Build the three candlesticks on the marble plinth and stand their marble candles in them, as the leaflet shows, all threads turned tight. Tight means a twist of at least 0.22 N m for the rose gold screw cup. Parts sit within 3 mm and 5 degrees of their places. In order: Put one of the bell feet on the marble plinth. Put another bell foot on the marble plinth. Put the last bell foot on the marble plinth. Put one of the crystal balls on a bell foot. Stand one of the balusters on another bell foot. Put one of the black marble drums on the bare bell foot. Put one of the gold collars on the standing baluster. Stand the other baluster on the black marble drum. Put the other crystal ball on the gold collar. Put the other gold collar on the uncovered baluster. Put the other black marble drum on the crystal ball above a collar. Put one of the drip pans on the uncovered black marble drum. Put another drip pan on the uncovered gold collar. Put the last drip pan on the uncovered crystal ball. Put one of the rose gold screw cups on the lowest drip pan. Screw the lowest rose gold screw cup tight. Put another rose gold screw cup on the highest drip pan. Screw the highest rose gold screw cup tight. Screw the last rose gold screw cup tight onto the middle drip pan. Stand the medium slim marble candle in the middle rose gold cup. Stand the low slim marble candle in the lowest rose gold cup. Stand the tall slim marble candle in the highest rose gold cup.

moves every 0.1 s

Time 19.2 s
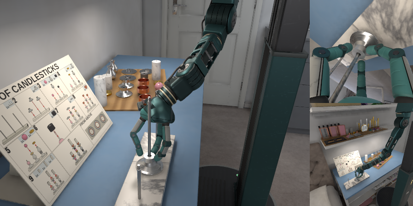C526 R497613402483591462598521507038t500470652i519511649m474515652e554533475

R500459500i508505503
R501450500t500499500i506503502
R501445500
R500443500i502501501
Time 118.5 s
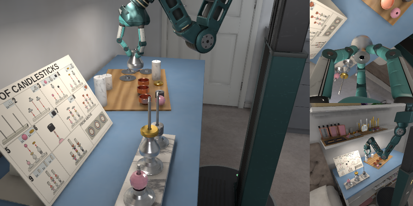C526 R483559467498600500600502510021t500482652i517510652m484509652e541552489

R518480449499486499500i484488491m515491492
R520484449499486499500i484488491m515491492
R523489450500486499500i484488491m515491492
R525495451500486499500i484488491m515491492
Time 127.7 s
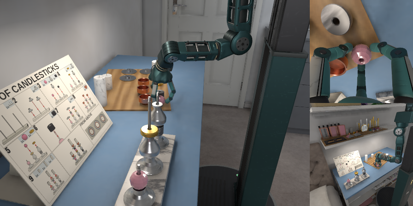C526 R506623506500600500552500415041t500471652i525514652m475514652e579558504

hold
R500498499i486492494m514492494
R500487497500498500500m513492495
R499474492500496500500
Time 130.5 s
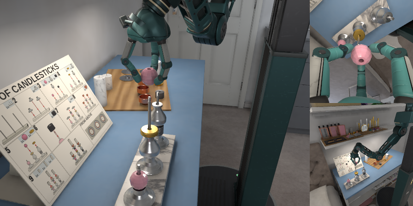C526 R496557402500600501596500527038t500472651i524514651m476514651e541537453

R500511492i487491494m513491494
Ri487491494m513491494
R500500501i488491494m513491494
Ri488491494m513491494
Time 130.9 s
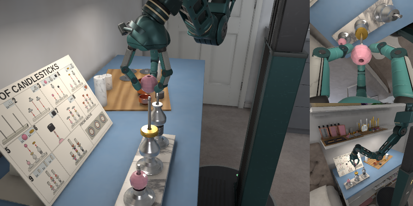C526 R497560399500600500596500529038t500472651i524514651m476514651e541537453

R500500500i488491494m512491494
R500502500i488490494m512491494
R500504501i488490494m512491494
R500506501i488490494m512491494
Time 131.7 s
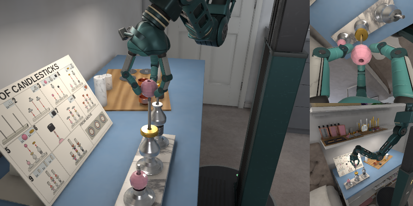C526 R497563400500600500596500529038t500472651i524514651m476514651e542538454

R500506500i488490494m512491494
R500504500i488490494m512491494
Ri488490494m512491494
Ri488490494m512491494
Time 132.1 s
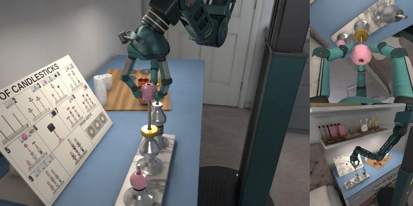C526 R496565399500600500596500529038t500472651i524514651m476514651e542539455

Ri488490494m512491494
Ri488490494m512491494
R500507501i488490494m512491494
R500520501i488490494m512490494
R500530500i488490494m512490494
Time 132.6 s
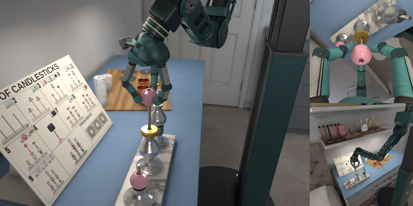C526 R496571400500600500596500529038t500472651i524514651m477514651e543540456

R500533500i488490494m512490494
R500533500i488490494m512490494
R500533500i488490494m512490494
R500527500i488490494m512490494
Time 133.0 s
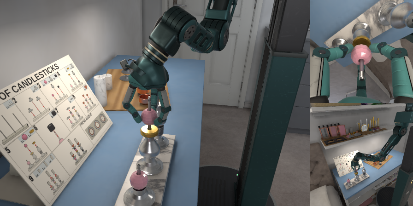C526 R497585400500600500596499529038t500472651i524514651m477514651e545543460

R500516500i488490494m512490494
R500506500i488489494m512490494
Ri488489494m512490494
R500500500i488489494m512490494
Ri488489494m512490494
Ri488489494m512490494
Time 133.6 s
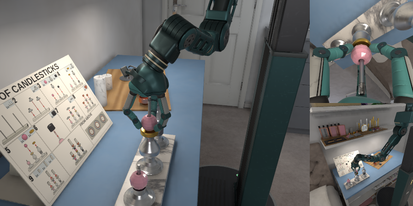C526 R496588400500600500596500529039t500472651i524514651m476514651e546543461

Rt500505499i494494498m506495498
R500499500t500501500i499500500m501500500
R500498500t500499500i501500500m499500500
Rt500499500i501501500m499501500
R500498500t500498499i501501499m499501499
Rt500497500i502501500m498501500
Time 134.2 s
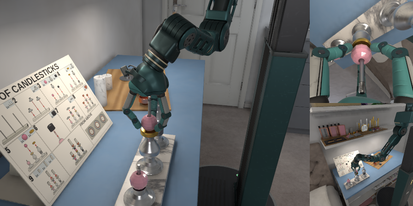C526 R496587400500600500596500529043t500470652i526515652m474515652e546543461

R500491501t500496500i503502500m497502500
R501478501t500498500
R500465500t500498500i503502500m497502500
R500455500t500498500m497502500
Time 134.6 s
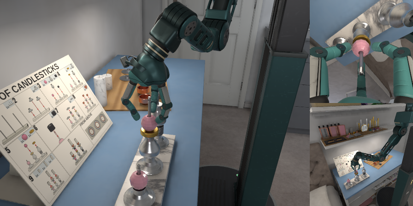C526 R497579400500600500596500529050t500467651i529517652m472516652e545542459

R500454502500501500500t500497501i502501501m497501501
R499460506500503500500
R497472516500506500500t500496501i503502501m497502501
R495483529500511501500
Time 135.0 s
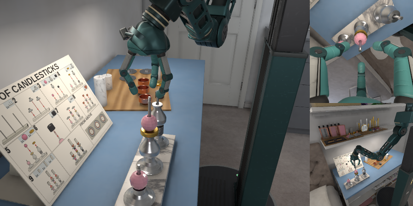C526 R496562402500600499597501524056t500464652i531518653m469518653e542539456

R493493540500515501500
R492498545499518501500
R492501546499518500500
R493504546499519500500
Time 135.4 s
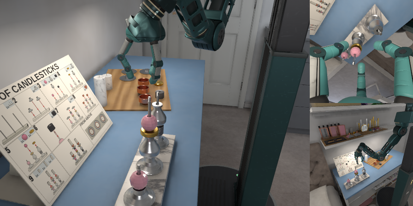C526 R493560420498600497600502501060t500462653i533519653m467519653e542544464

R493506545499519501500
R494507545500519501500
R494508544500519500500
R495509543500519500500
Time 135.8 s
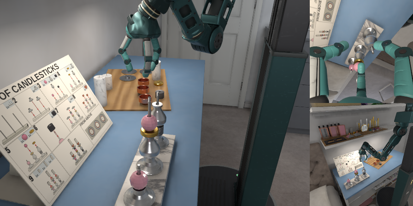C526 R490563439496600497596503473060t500462653i533519653m467519653e543549473

R495510542500518500500
R495512541500518501500
R496514541500519501500
R497515542500519500500
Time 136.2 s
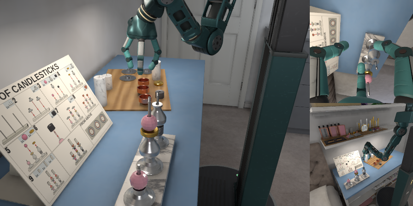C526 R488568457495600497585503448060t500461653i533519653m467519653e546552482

R498516542500519500500
R499517541500518500500
R499517540500518500500
R499517540500519500500
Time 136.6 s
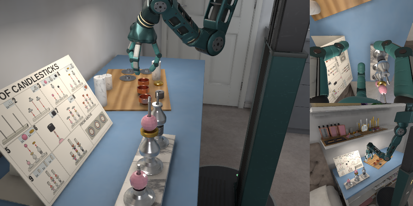C526 R487575474494600497568502427060t500461653i533519653m467519653e550555491

R500517541501519500500
R502517541501519499500
R502515540500519499500
R502513539500519499500
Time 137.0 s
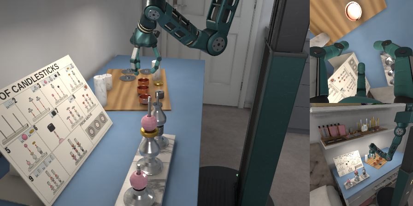C526 R488582491495600499545501411060t500461653i533519653m467519653e553557496

R502512538501518499500
R504512539501518499500
R504511539500519499500
R504510538500519499500
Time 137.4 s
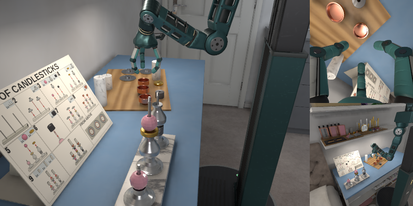C526 R489587508496600500520500402060t500461653i533519653m467519653e554557500

R504509537501518499500
R505510537501518499500
R506510536500519500500
R507510536500519500500
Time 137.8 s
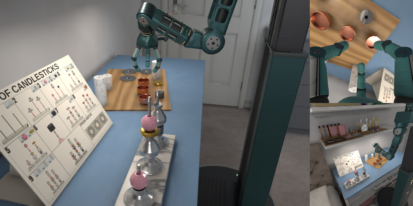C526 R491591523497600500493500400060t500461653i533519653m467519653e553557503

R507511535500518499500
R507512534500518499500
R508513532500519499500
R509514532501519499500
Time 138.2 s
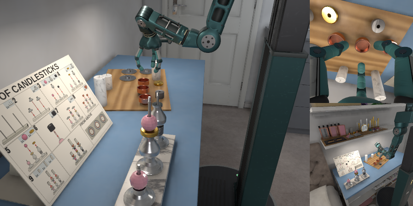C526 R495597538498600500466499406060t500461653i533519653m467519653e551556507

R510515531501519499500
R510517530500519500500
R510518529500519500500
R510518528500518499500
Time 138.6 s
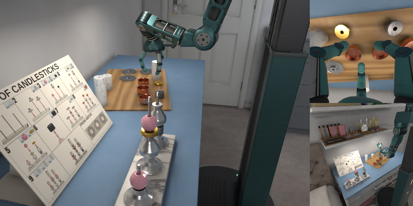C526 R499604551499600500441500419060t500461653i533519653m467519653e549555511

R511520527500518499500
R511524527500518500500
R510525523501516500500
R507523516501511500500
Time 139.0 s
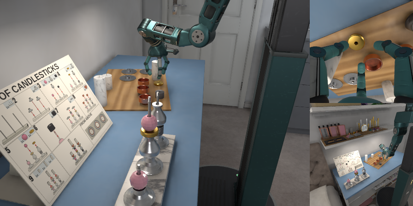C526 R503613562500600500423500436060t500461653i533519653m467519653e546554516

R504517508500506500500
R502508503
hold
hold
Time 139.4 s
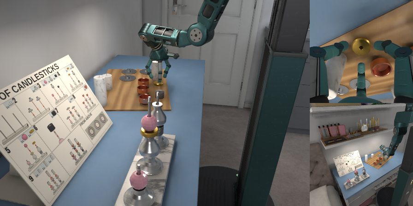C526 R504618564500600500420500441060t500461653i533519653m467519653e546553518

hold
R500505500
R500511500t500501500i498499500m501499500
R500513500i499500500
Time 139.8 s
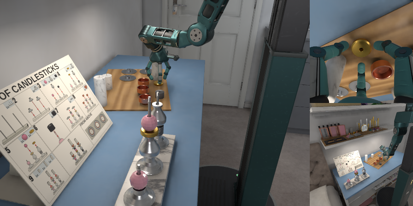C526 R504621564500600500420500441059t500462653i532519653m467519653e545553518

R500511500t500503500i497498500m503498500
R500510500t500508500i495497500m505497500
R500508500t500505500
R500505500t500505500i495497500m505497500
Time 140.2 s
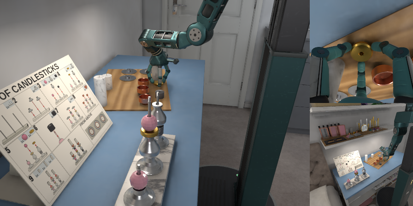C526 R504624564500600500420500440048t500468653i528516653m472516653e545553518

Rt500505500i495497500m505497500
Rt500504499i495497498m504497498
Rt500508497i489494496m510494496
Rt500513495i483490492m516491492
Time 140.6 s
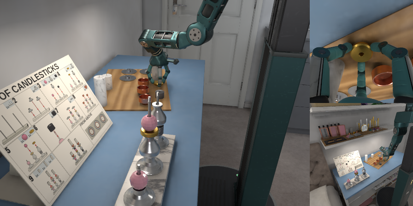C526 R504625564500600500420500440045t500470652i526515653m473515652e545553519

Rt500513495m517490493
R499493499m516491493
R498480498501499500500
R494469492501494500500
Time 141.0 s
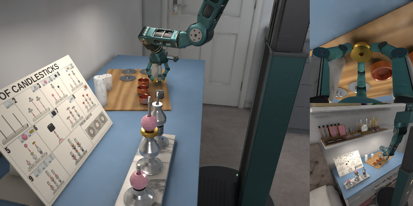C526 R504619563500600501420500439043t500470652i526515652m474515652e545553518

R489464482500487500500
R485467476500482499500
R483474473500481499500
R483480473499481500500
